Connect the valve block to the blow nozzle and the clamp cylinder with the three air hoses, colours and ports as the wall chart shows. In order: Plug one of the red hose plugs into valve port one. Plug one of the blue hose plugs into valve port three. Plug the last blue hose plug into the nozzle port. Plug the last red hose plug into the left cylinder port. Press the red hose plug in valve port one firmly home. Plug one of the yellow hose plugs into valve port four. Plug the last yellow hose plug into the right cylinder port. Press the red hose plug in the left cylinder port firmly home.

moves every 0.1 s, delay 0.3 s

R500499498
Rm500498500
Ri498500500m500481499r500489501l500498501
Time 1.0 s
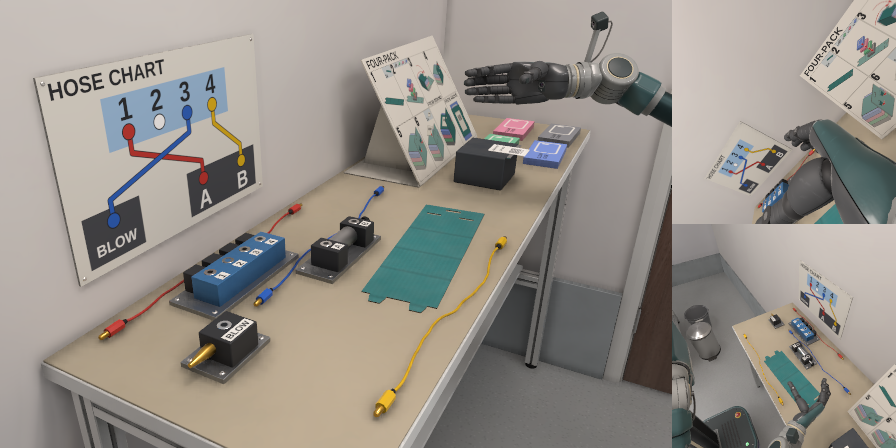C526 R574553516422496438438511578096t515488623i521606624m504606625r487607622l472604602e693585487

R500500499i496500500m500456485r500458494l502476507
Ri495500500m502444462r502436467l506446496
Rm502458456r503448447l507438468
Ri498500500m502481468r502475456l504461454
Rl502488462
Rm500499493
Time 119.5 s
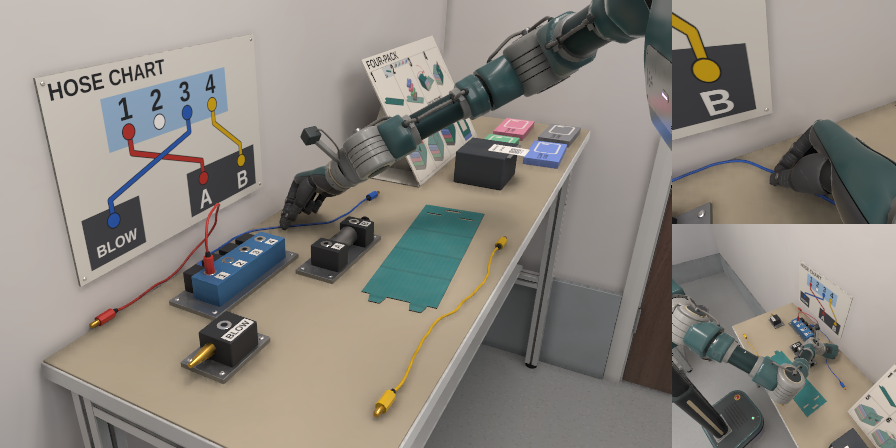C526 R479618507446582480465501594000t517538627i517550625m506543574r490540566l479539559e588543503

Rt499518494i502487496m500500497r500500497l501500497
Rm500500497l501500497
R502501501t499518495m500500497r500500497l501500497
R504498502m500500497r500500497l500500497
R508495505m500500497
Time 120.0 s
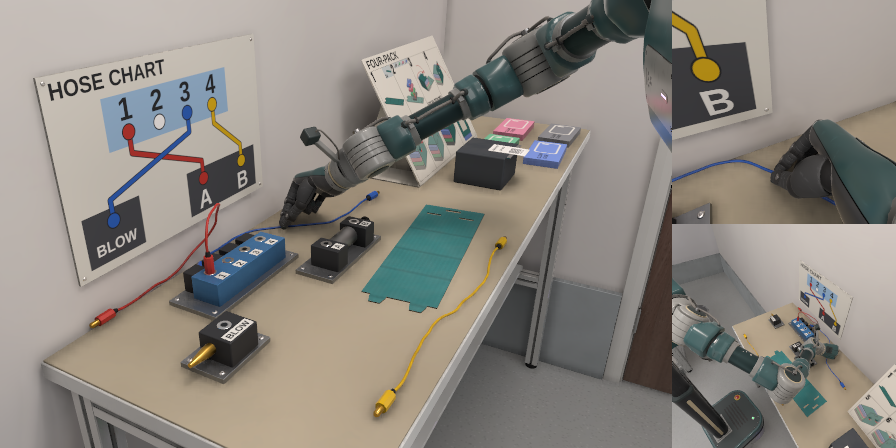C526 R479618507446582480465500594000t517540625i517550625m506543572r490540564l479539557e588543503

R511492508m500500497r500500497l500500498
R511491508t500518494i502487495m500500497r500500497l500501498
Rm500500497
Rm500500497r499501498l500501498
Rl500501499
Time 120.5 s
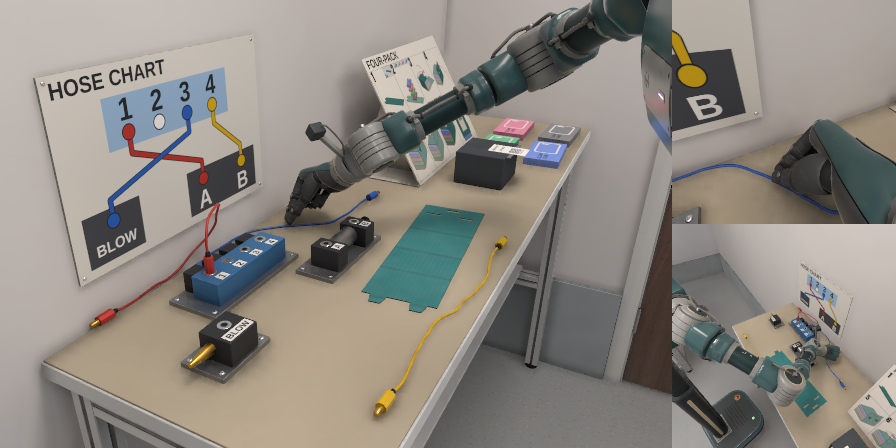C526 R482616511446582480466500594000t516542626i517551626m506543568r491540560l479539554e591541504

Rt499501499i500499500m500501501r499502501l500501501
R501499499i501500500m500500505r500500504l500499504
Rt499500498m500500507r500500506l500499505
Rt500504498i501498499m500500506r500499505l501499505
Rt500505498i500498499
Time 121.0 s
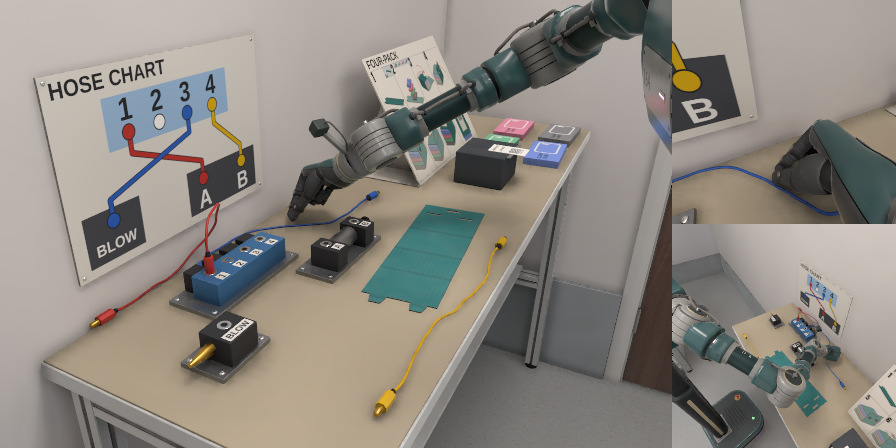C526 R483615511446582480465500594000t515541626i516552626m506544565r490541558l478541553e592540505

Rm500500501l501500501
Rt500503499i500502501m500500501r500500501l500500501
Ri500502501m500500501r500500501
Rm500500502
Rt500507498i500496499m499500500
R501498499t501509497i501493497m500500498r500500499l500500499
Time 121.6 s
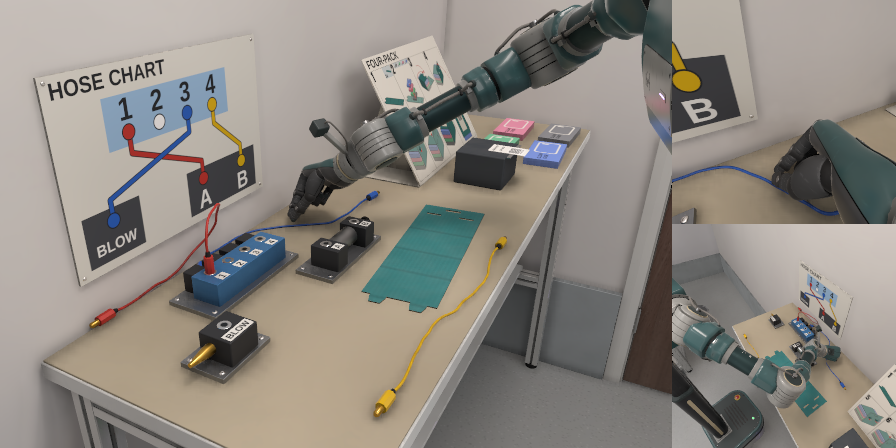C526 R483615511446582480465500594000t515539625i517551625m506544572r490540564l479539558e592540505

R503490501502498495500t500504498i500497498m500500499
R506480503505495489500t500493500i499508501m500500501r500500501l501500500
R510477505506493486500t500484500i498516501m500500502l500500501
R514482506506492484500t500484500i498516500m500500502r500500502
R515487507507491484500l500500501e499480506
R515490507507491484500
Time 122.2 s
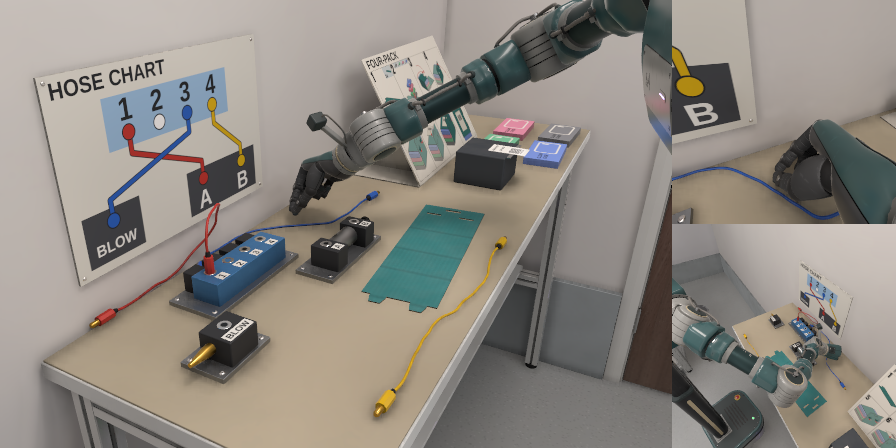C526 R484612512453586481462500593000t515540624i517553625m506544572r490540564l479539558e592536506

R514492506508492485500
R514493506509492485500
R514494507509492485500
R514496507509492486500t500501500
R514497506510492486500
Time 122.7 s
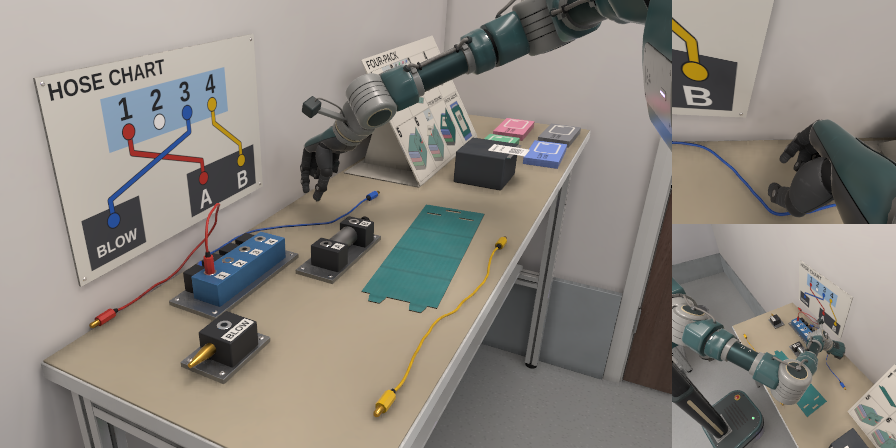C526 R493606517481597488449500586017t515525624i515569625m506544574r490540566l479539559e592527509

R514497506510492486500
R513498505510492487500
R513499506511492487500
R514500506512491487500
R515501506512491488500
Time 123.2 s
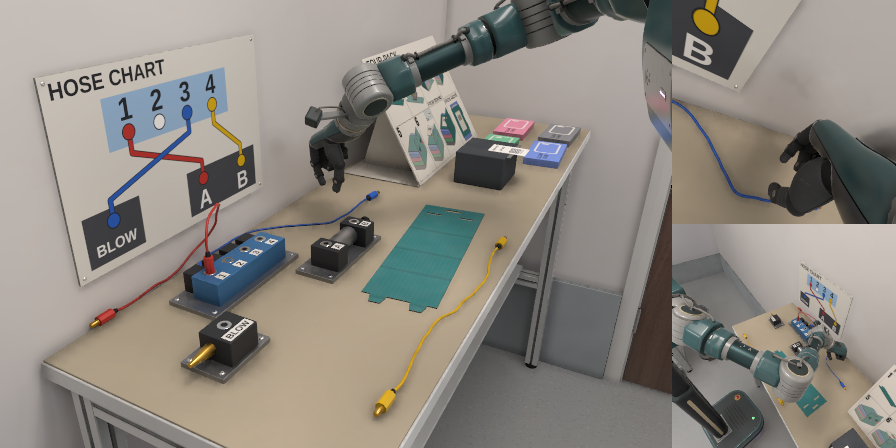C526 R501604521507600505437500578016t515525624i515569625m506544574r490540566l479539559e591525510

R515502507512492488500
R516503508512492488500
R516505508513492489500
R517508509513492490500
R516511510513492491500e497503499
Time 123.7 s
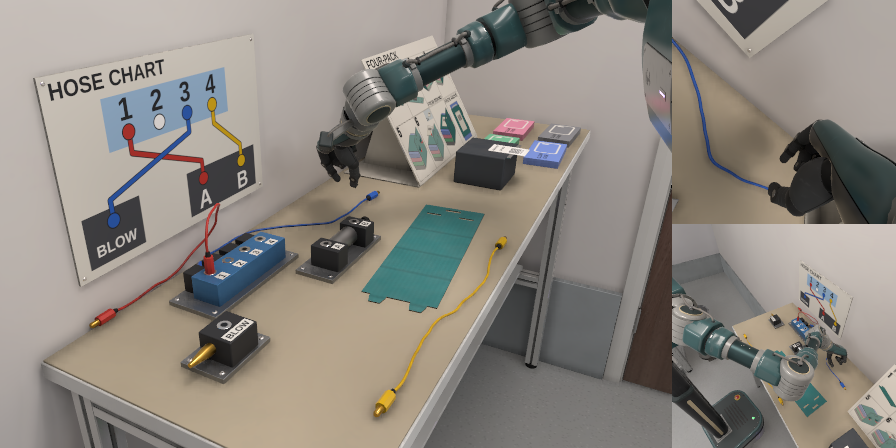C526 R508604526526592528426500567016t515525624i515569625m506544574r490540566l479539559e590525510

R515512510512493491500
R510509506508496494500
R504504502
hold
hold
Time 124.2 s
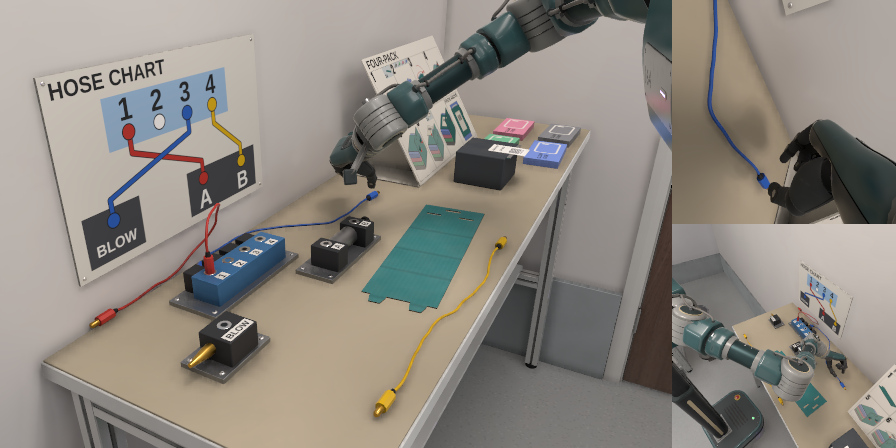C526 R517608533535578552417500556016t515525624i515569625m506544574r490540566l479539559e590526509

R506509505500499500500
R510519511500498500500
R511522511
R507517507
R503509502
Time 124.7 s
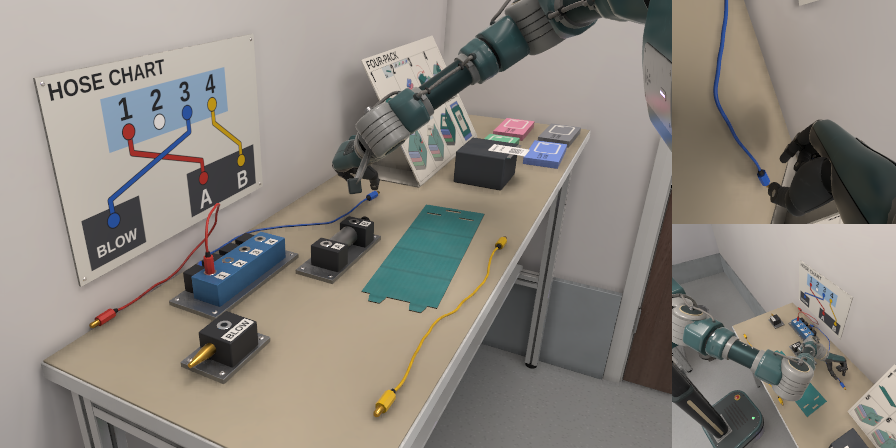C526 R518611535536575555416500554016t515525624i515569625m506544574r490540566l479539559e589527509

hold
hold
R501499499
hold
hold
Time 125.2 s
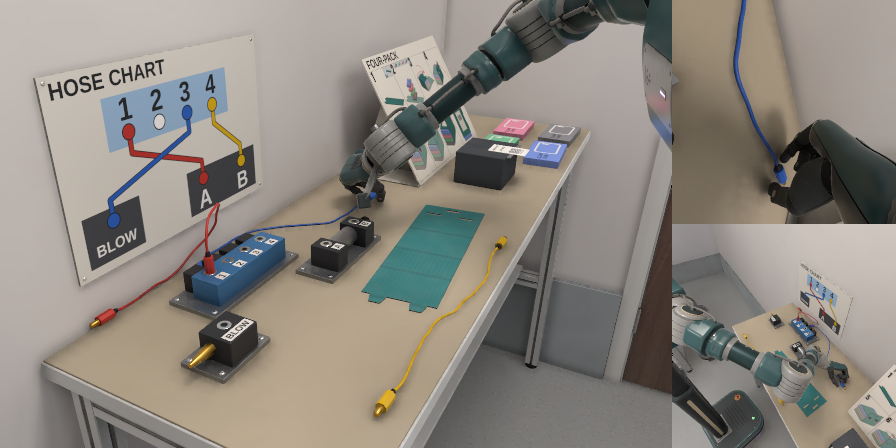C526 R521618539535575555415500553016t515525624i515569625m506544574r490540566l479539559e590530508

hold
R501499500
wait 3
R501501498
R501502498
Ri500499500
Rt501505499i501494499m500500499r500500499l500500499
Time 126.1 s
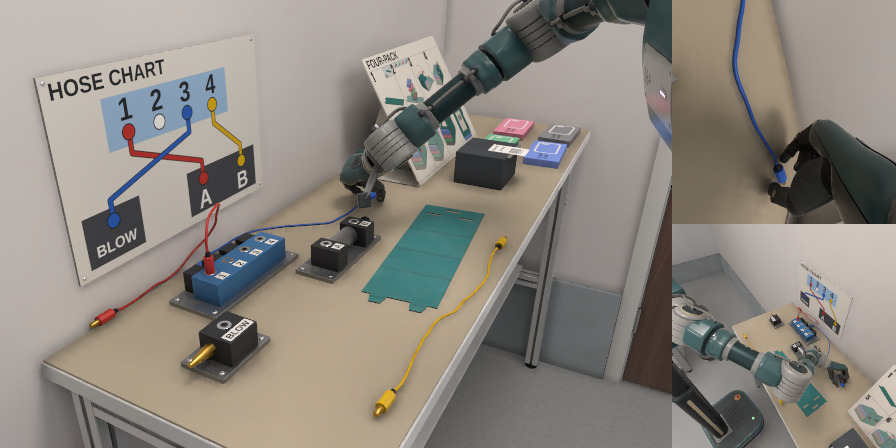C526 R521618539535575555415500553016t515525624i515569625m506544574r490540566l479539559e590529508

Rt502510498i502489498m500500497r500500497l500500497
Rt502512498i502486497l501500497
Rt501507499i502490498m500500497r500500497
R501500499t501501500i501496499m500500497r500500497l501501498
R501499500t501503500i501494499m500500497l500500498
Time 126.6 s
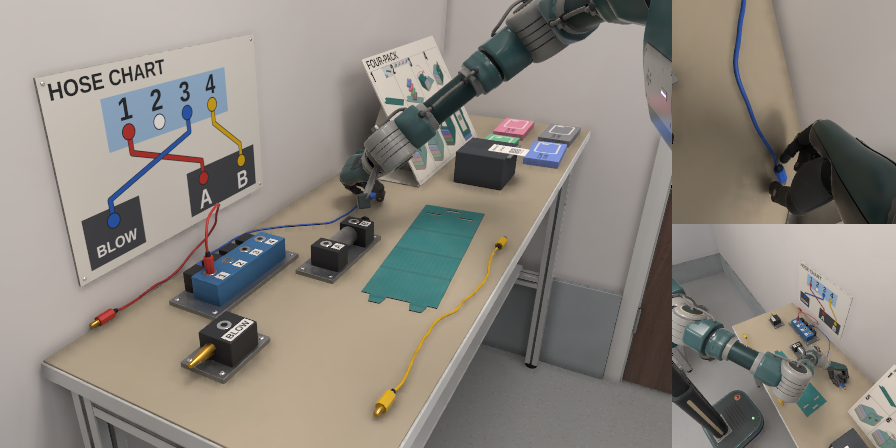C526 R521618539535575556416500554012t514529623i515568625m506544573r490540565l478539558e590530508

Rt501511497i502487496m500500497r500500497l500500498
Rt501515495i502484494m500500497r500500497l500500498
Rt501510497i502490497m500500497l500501498
Rt501505499i501495499m500500497r500501497l500501498
Rm500500497l500501498
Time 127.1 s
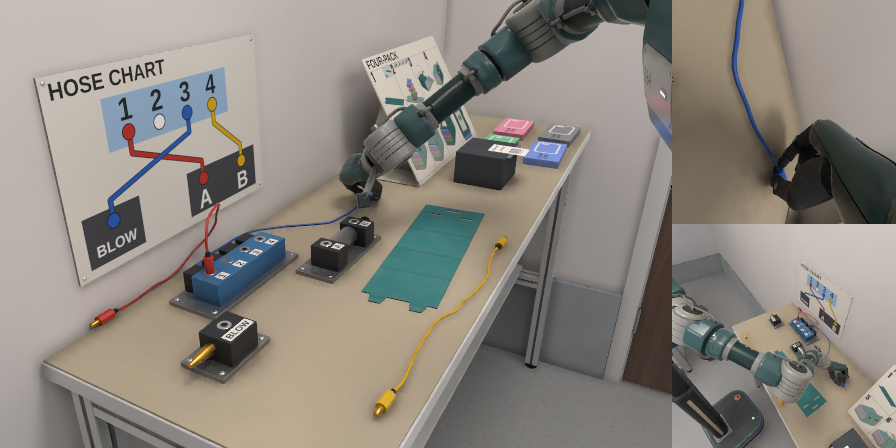C526 R521618540535575555415500553002t516535623i516560624m507544568r490540561l479540555e590530508

Rt501506498
Rm500501498r500501499l500501499
hold
Rt501509498i501492498r500501499
R501499499t501511497i501490497r500501499
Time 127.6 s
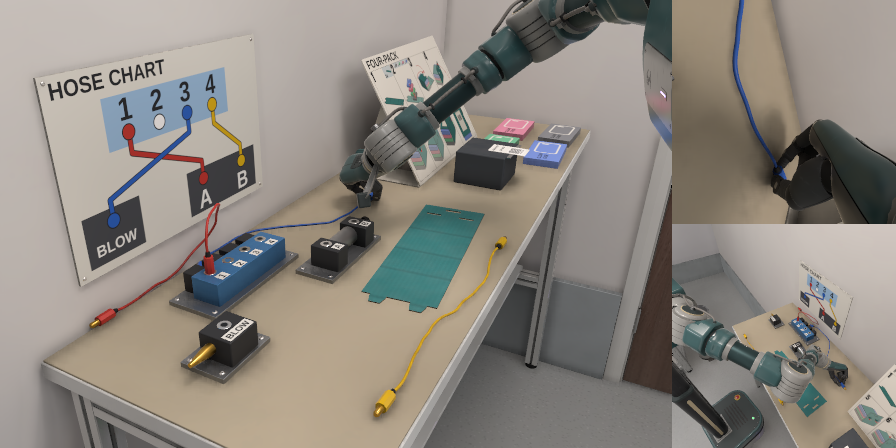C526 R521618540535575555415500553002t515534623i516559624m507544564r490541557l478541552e590530508

R501496499t501513496i502488496
R501491499t501511497i501490497
R500482499t501506498i501494498
R500477498r499501500
R500483499
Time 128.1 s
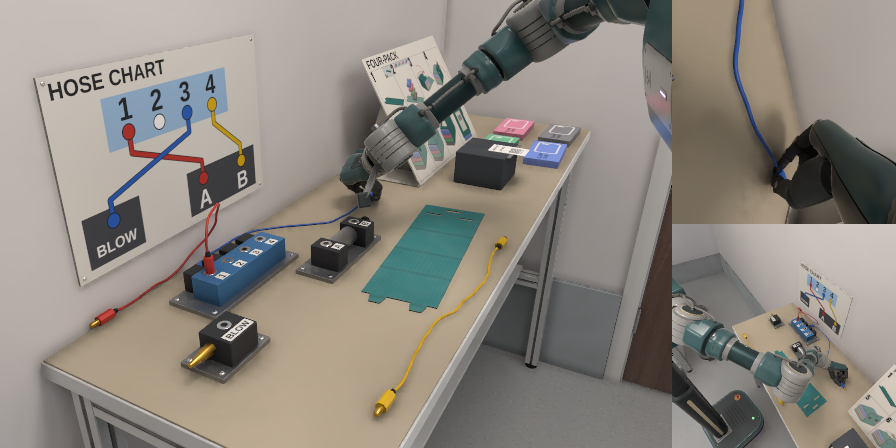C526 R521618540535575555415500553002t515535623i516559625m507545563r490542556l478542551e590529509

Rt501507498i501493498
R501499499
hold
hold
Re503505499
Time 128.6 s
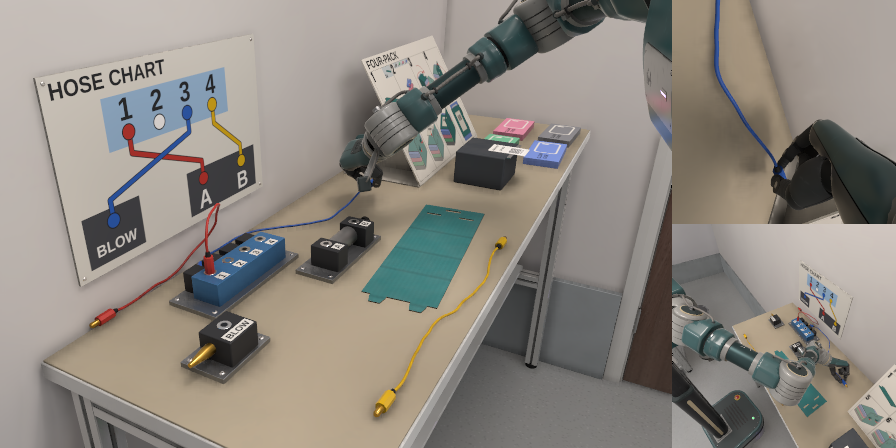C526 R521611540535575555415500553002t516535623i516560625m507545563r489543556l478542551e593526510

Re507510498
Re509513497
Re509515496
Re509516495
Re509517494
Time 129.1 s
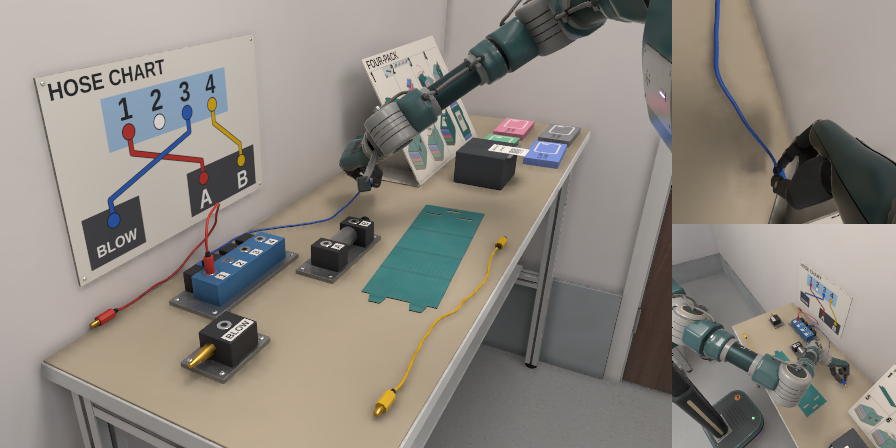C526 R521611539535575555415500553002t516535623i516560625m507545563r489543556l478542551e594528509

Re509517494
R501500498e509518493
Re509518492
Re508519491
Re508520490
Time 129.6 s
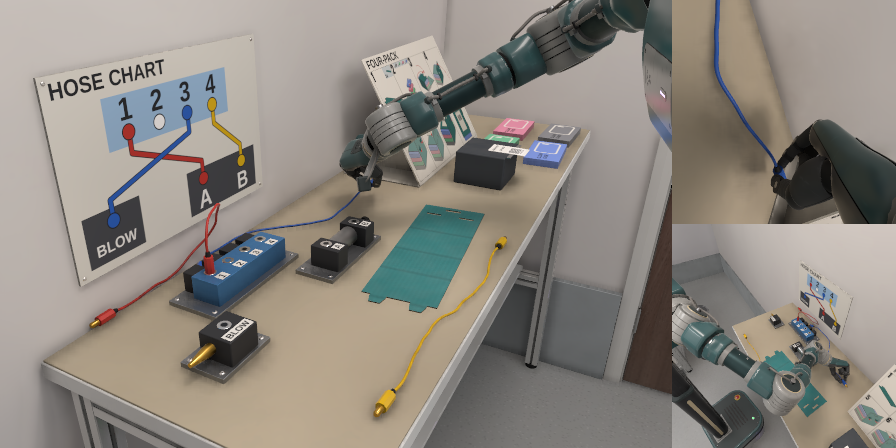C526 R521611539535576555415500553002t516535623i516560625m507545563r489543556l478542551e599536507

R501500499e508522488
Re508523487
Re507524485
Re506525483
Re504526480
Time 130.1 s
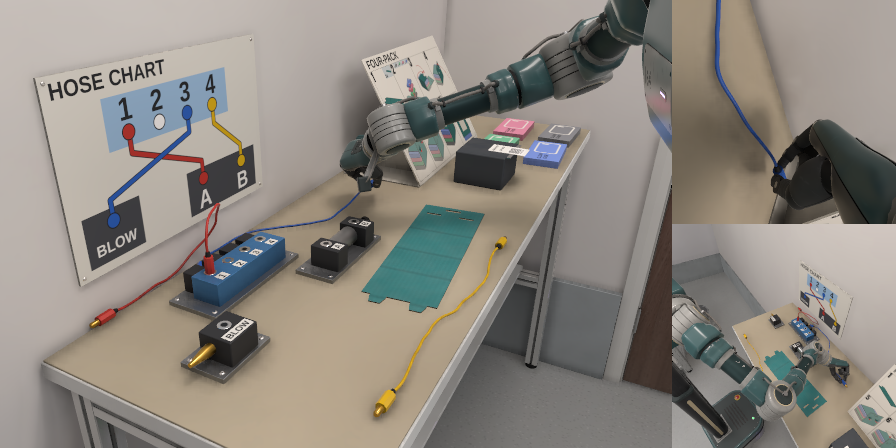C526 R521611539535576555415500553002t516535623i516560625m507545563r489543556l478542551e604546502

Re503527478
R502500499t500507498e501526479
Re500516486
hold
hold
